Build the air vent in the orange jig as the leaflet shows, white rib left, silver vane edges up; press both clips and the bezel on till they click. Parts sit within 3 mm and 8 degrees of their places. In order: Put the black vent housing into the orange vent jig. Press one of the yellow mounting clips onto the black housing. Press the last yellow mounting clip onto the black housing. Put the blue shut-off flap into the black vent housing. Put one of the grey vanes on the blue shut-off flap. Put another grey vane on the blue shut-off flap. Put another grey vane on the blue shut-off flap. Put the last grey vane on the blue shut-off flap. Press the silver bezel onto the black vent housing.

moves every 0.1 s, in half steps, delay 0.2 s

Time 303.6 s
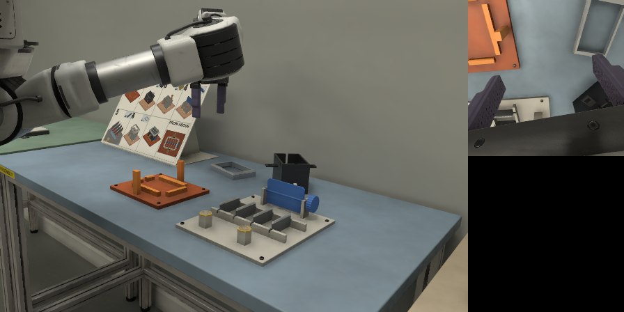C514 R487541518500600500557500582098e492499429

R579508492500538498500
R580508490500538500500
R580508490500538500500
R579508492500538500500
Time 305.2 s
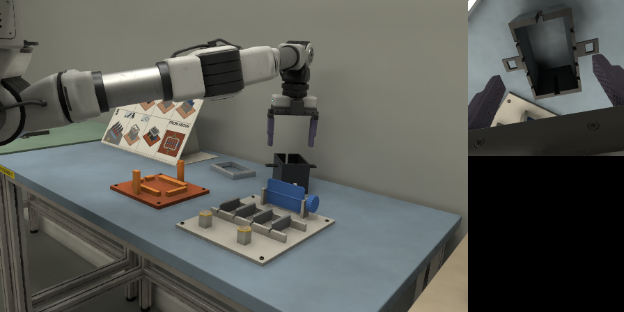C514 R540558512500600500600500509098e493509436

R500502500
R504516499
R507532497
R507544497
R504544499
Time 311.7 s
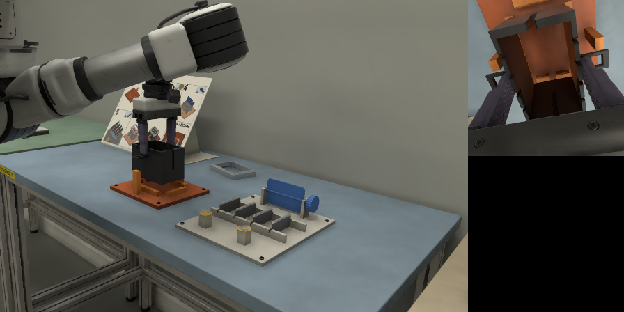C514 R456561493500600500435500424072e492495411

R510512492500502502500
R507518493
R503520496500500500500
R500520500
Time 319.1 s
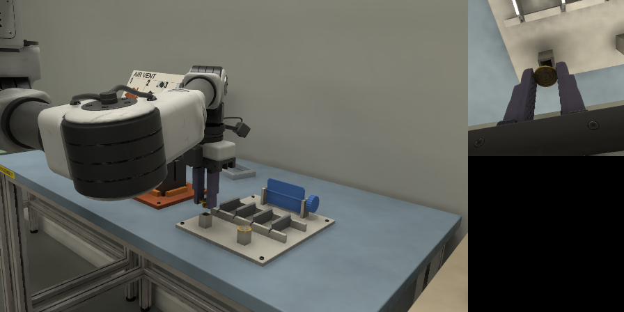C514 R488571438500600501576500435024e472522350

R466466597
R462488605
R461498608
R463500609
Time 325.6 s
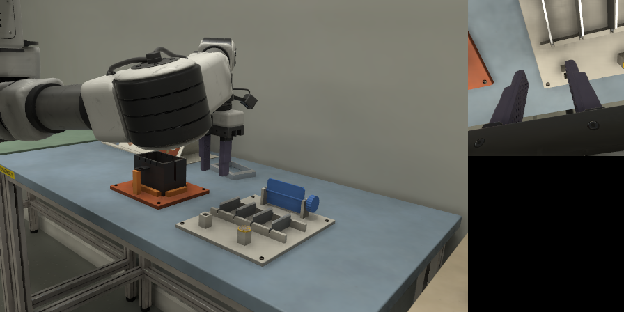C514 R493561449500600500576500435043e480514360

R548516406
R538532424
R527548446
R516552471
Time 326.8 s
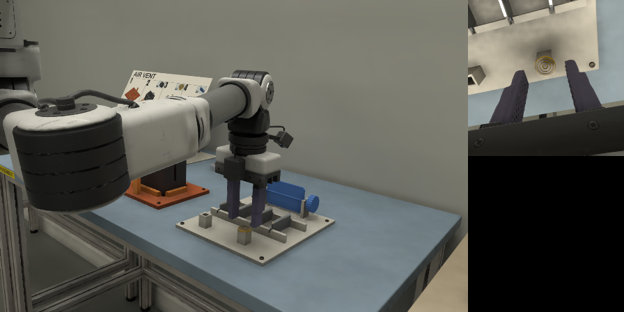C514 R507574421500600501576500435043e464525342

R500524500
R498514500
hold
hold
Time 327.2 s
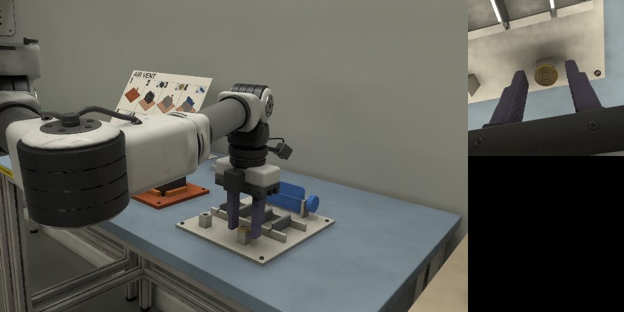C514 R507580422500600501576500435043e464528342

R502500500500500500460
R502500500500500500460
R500500500500500500460
hold
R500500500500500500464
hold
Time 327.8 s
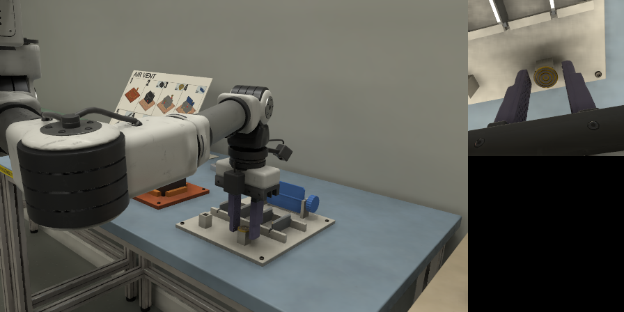C514 R507580422500600501576500435029e464529342

R500496500
R500476500
R498450502
R492422509
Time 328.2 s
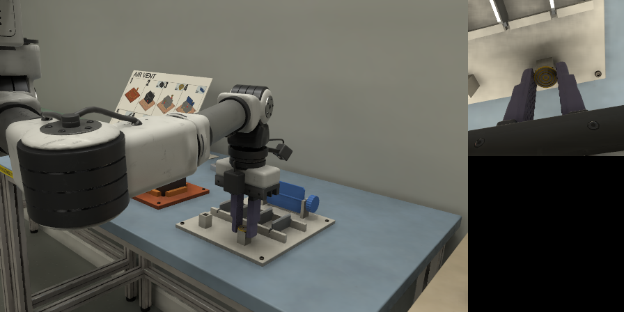C514 R507579422500600501576500435024e464528342

R482406519e506428509
R459416541e511416518
R436440562e519436526
R425468579e532462535
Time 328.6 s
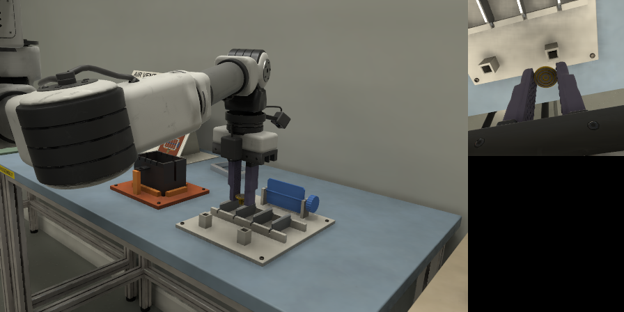C514 R505563424501600500576500435024e465519343

R420490584e540474545
R418500583
R418500583
R417498585
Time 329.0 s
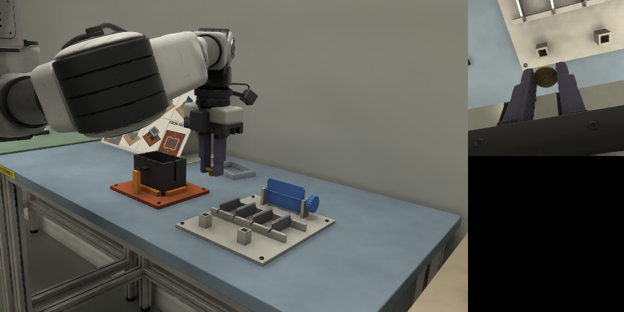C514 R489557440500600500576500435024e471508351

R417498585
R415498585e553484592
R416500583e551490602
R418500583e544486613
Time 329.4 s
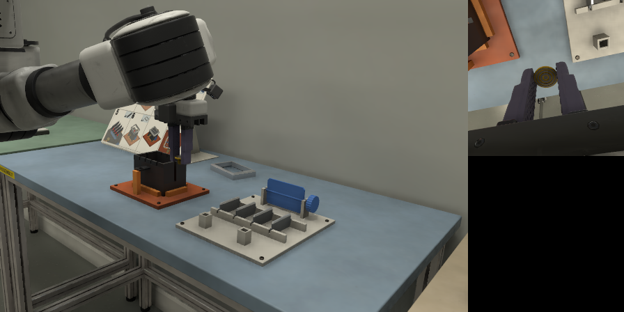C514 R472557457501600500576499435024e481502366

R418502581e533474617
R426512575
R438526563502498502500
R463538539
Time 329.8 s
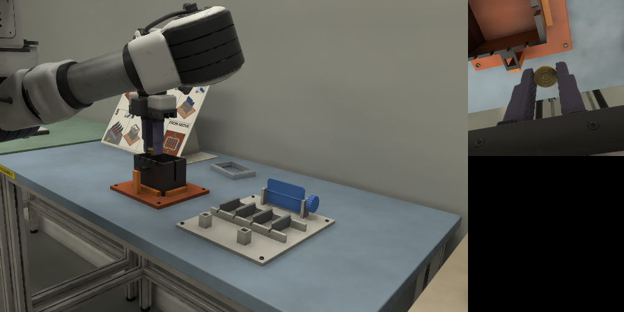C514 R454557474501600499576499435024e490498389

R487542516
R497528504
R500510500
hold
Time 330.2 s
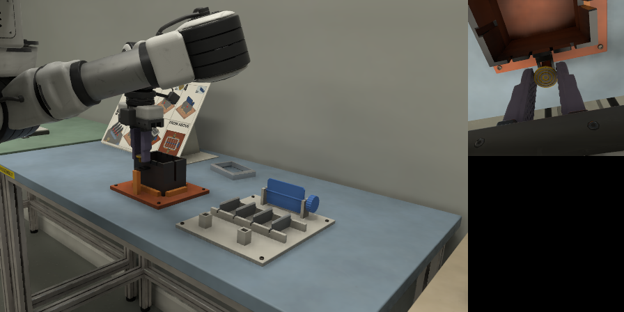C514 R448565481500600500576500435024e493498403

hold
R500502498
R500506498498502500500
R500508500
R500510500
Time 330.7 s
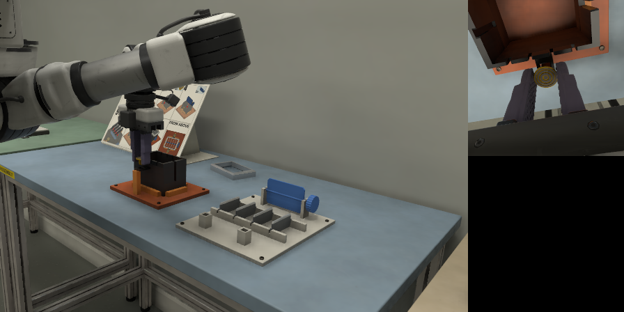C514 R448565481500600500576500435024e493499403

R500510500
R500512500
R500512500
R500512500
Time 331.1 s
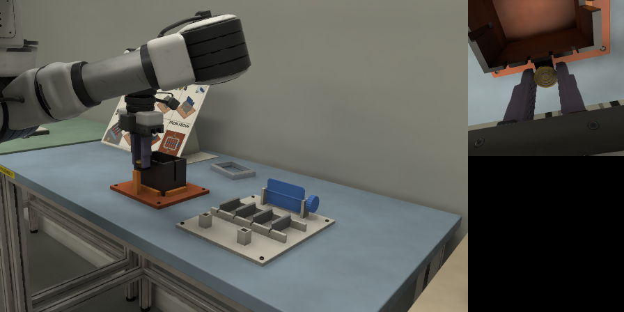C514 R448567481500600499576500435024e493499404

R500512500
R500512500
R500512500
R500512500
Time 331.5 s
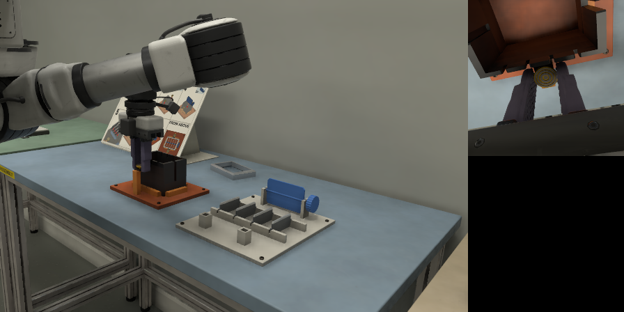C514 R448570481500600499576500435024e494500404

R500516500
R500522500500500500500
R502524500
R502502500
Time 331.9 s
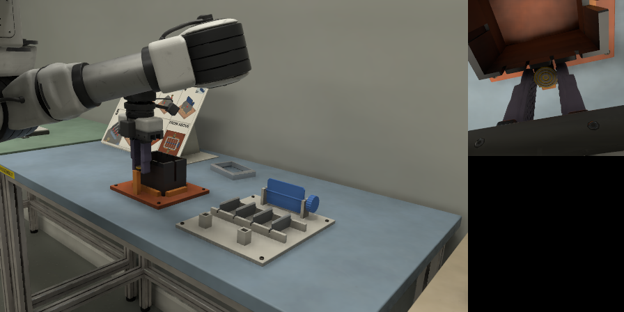C514 R448571481500600500576500435024e494500405

hold
hold
hold
hold
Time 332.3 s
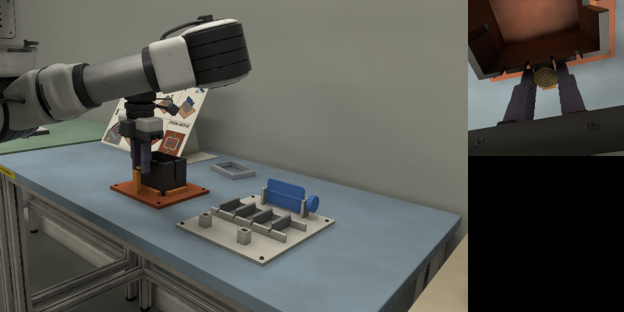C514 R448571481500600499576500435024e494500404

hold
R500500500
hold
hold
hold
R500500500500500500519
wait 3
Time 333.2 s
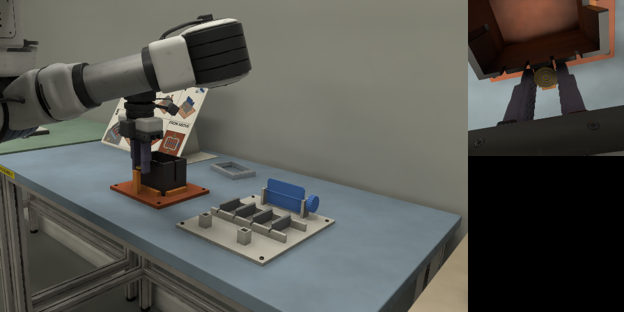C514 R448571481500600500576500435024e494500404

hold
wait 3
R500478500
R504454499500502500500
R522438494500512500500
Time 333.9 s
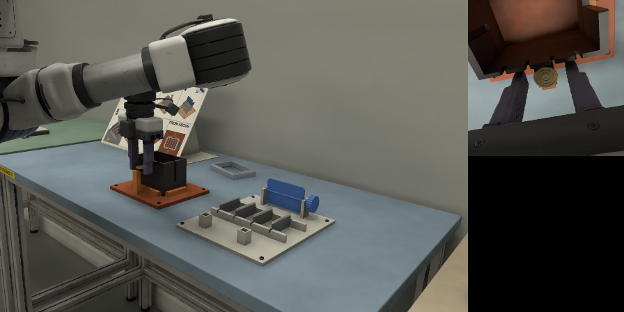C514 R448571481500600500576500435043e494500404

R543436488500522500500
R562458484500530500500
R571486482500536500481
R577500481500540500500
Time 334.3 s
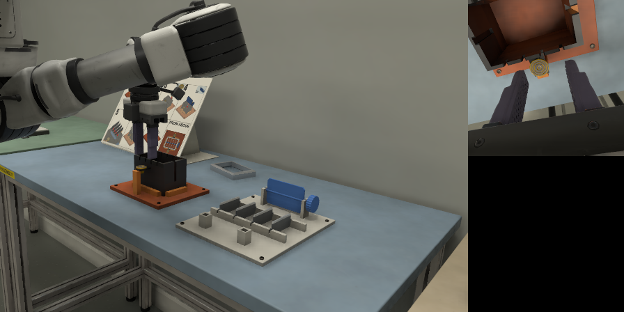C514 R452559480500600500570500429043e491495399

R577502481500540500500
R577502481500540500500
R577504483500540500500
R577502483500540500500
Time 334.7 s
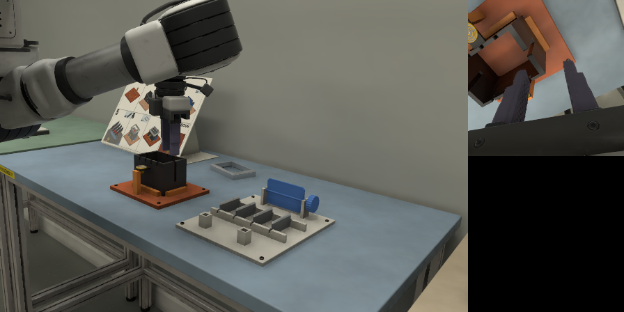C514 R467557476500600500548500412032e489495389

R575502481500538500500
R575502481500538498500
R575502483500540498500e495504485
R575502483500540500500
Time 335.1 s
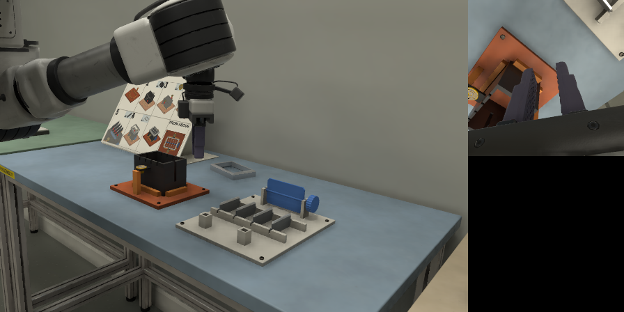C514 R483558473499600500521500402024e487495382

R577502481500540500500
R577502481500540500500
R575502483500538500500
R575502483500538500500
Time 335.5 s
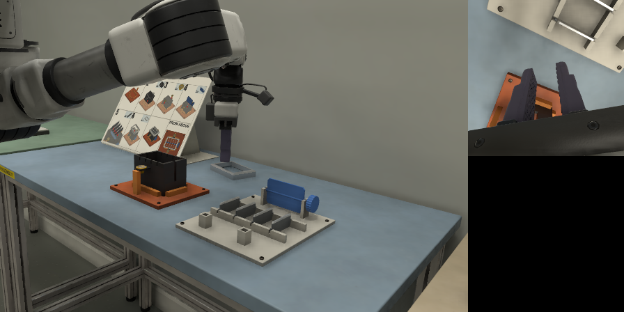C514 R499558469500600500492500400024e486496380

R575502481500540498500
R575502481500540498500
R575502483500540500500
R575508483500538500500
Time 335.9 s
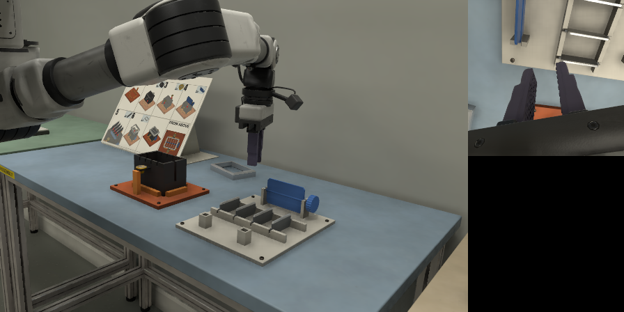C514 R515559465500600500465500406024e486496380

R571516484500536500500
R551528488500526498500
R528536493500514498500
R511528498500506500500
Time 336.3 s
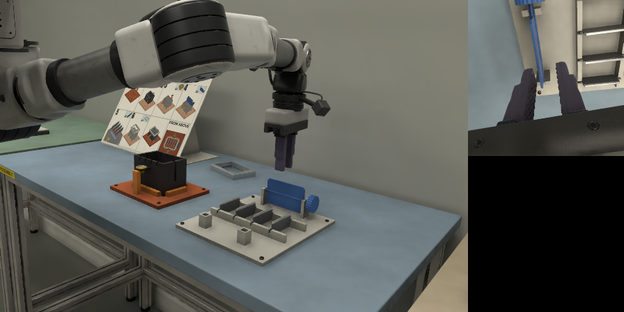C514 R531560462499600500440500420024e488497382

hold
hold
hold
R502518498498500500500
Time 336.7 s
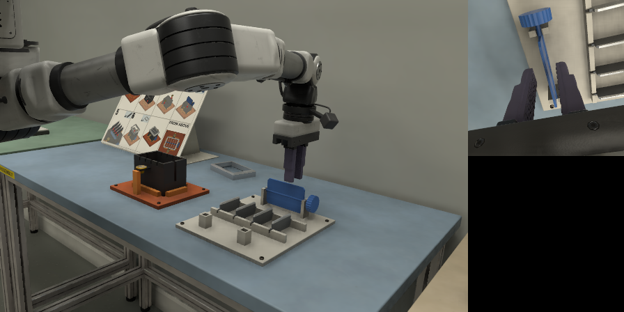C514 R535566461500600501435500424024e489500383

R505534497
R502540498
R502530500
R500516500
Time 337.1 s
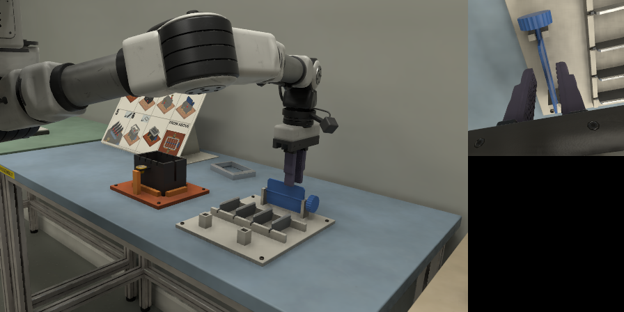C514 R535569461500600500435500424024e490501383

R500506500
hold
R500500500500500500476
hold
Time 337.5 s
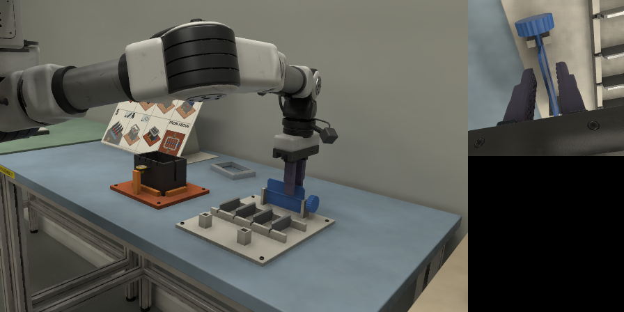C514 R535573461500600500435500424024e490503383

hold
hold
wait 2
R500496500
R500476500
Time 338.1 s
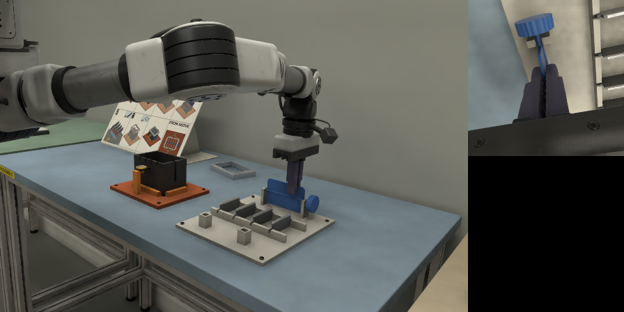C514 R535573461500600500435500424003e490503384

R500452500
R498422500
R491404502e489462504
R469404512e487462502
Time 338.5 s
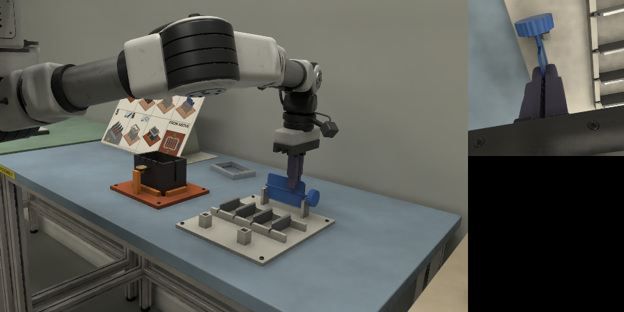C514 R535568461500600500435500424002e489501384

R443422521e493482496
R418450530e495492495
R403478535
R396494540e497488504
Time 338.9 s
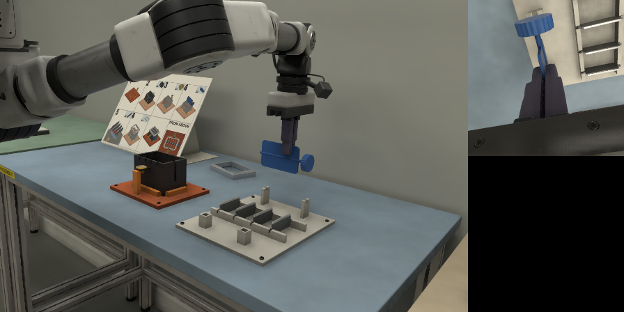C514 R529550463500600500435500424002e487494383

R396498540e507510507
R396500540e511516515
R396502540e508502520
R396500540e505486527
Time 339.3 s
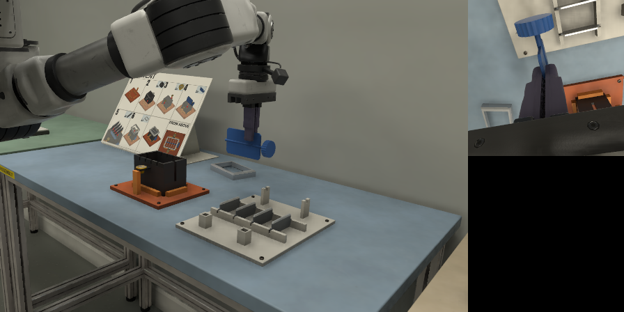C514 R508547471500600499435500424002e487493383

R394500540
R394502540e512500543
R396500540e518514551
R398502540e515508556
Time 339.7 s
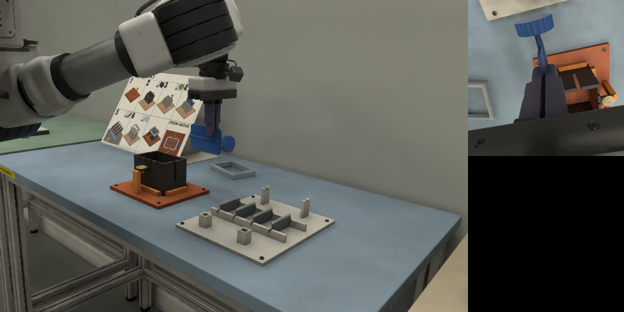C514 R486547479500600499435500424002e488492389

R405506536e506492558
R434520525e506496542
R467532514
R489526504
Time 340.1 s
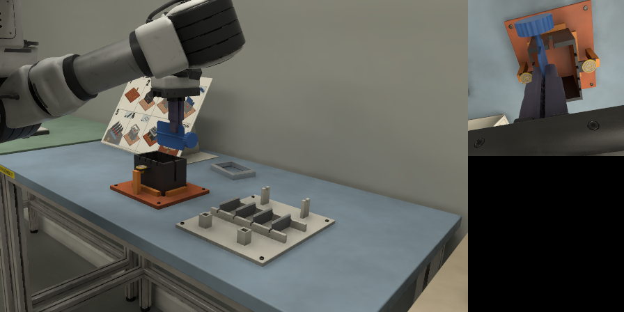C514 R465547486500600499435499424002e490492400

hold
R500500500
hold
hold
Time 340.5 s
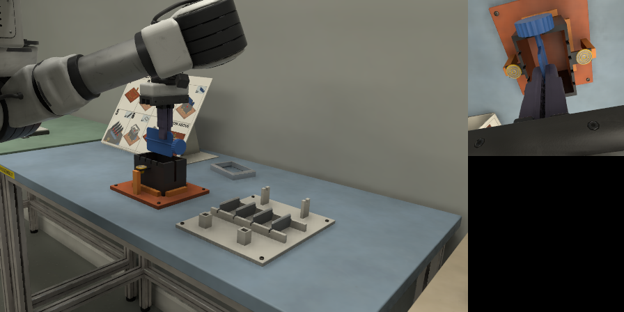C514 R461552488500600499435499424002e491493404

R502510498
R502522498
R502532498
R500534500
R500534500
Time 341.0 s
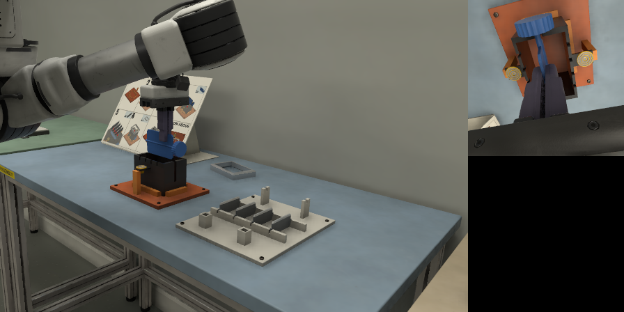C514 R461554488500600499435499424002e491494404

R500534500
R500536500
R500536500
R500534500
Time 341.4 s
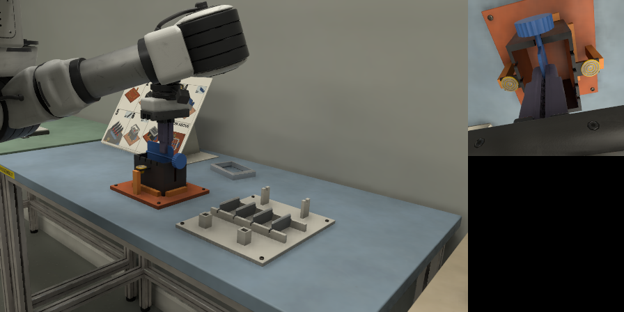C514 R461561488500600499435499424002e492496404

R500532500
R500528500
R500524500
R502518500
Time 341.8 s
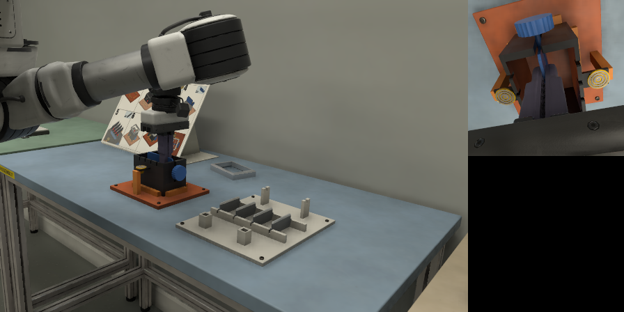C514 R461568488500600499435499424002e493499405

R502514500
R500508498
hold
hold
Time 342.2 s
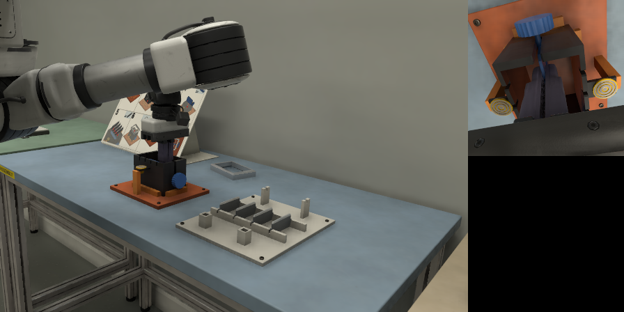C514 R461573488500600499435499424002e494501405

hold
R502500500500502498514
hold
hold
hold
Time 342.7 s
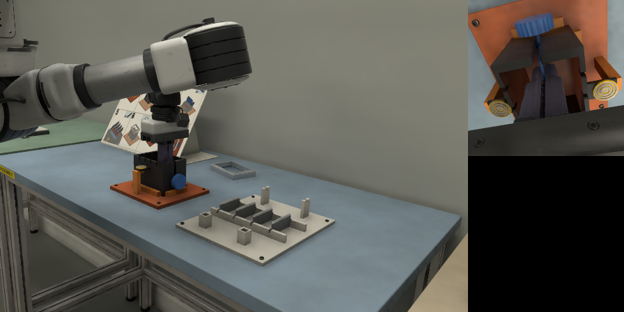C514 R461573488500600500434500424002e494501405

hold
hold
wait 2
R498478500
R500452498500498500500e495488493
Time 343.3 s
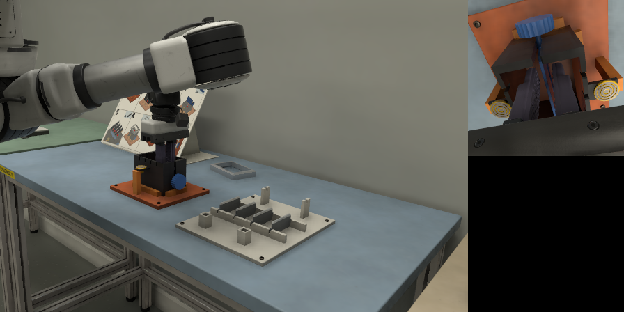C514 R461573488500600500434500425016e494501405

R505430495500494500500
R512424490500488502500
R522442484500476500500
R529470477500466500500
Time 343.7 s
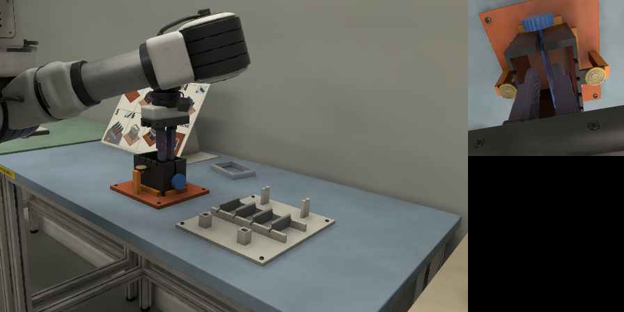C514 R462562487501600500437500423016e493498404

R532494474498462500500
R534502474498462500504
R534506474500462500500
R534506474500462500500
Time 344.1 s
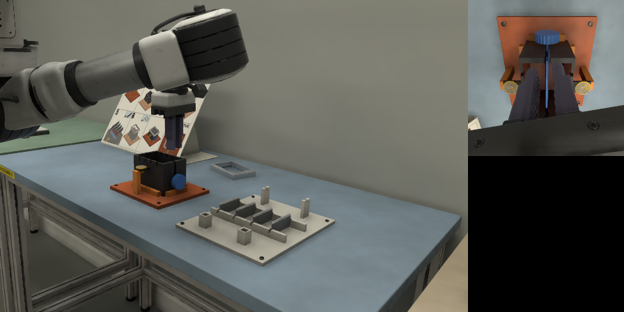C514 R468557483500600499457500410016e492498397

R534506472500464500500
R534506474500464500500
R534506474500462500500e498528471
R534506474498462500500e498526471
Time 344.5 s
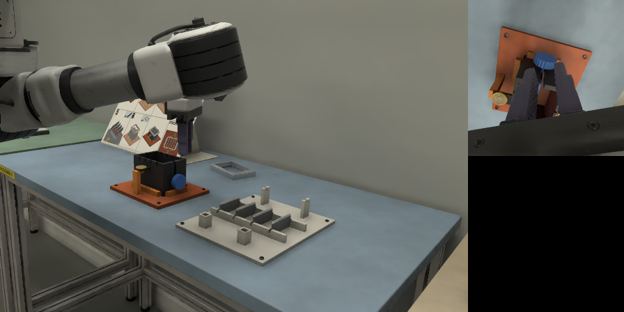C514 R475558477500600500482500402020e492503390

R534506474500462500500e495524473
R534504474500462498500e494520470
R534504472500462498500e493522472
R532506474500462500500e493520474
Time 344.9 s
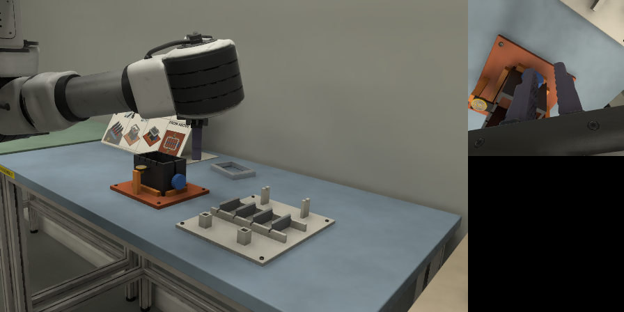C514 R482559472499600500510500401020e491508383

R534506474498462500500
R534506474498462500500
R532506472500464500500
R532508472500464500500
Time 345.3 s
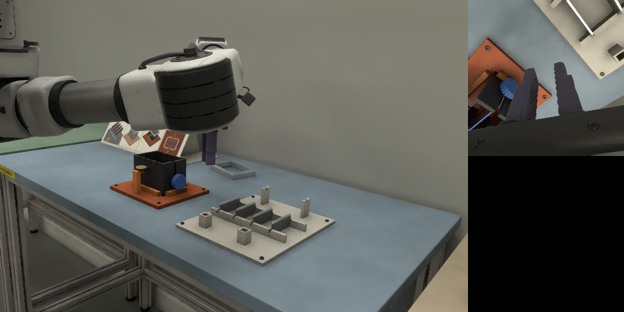C514 R489560467500600500537500407020e490512378

R534512474500462500500
R533520476500462500500
R531536476500464500500
R529548477500468500500
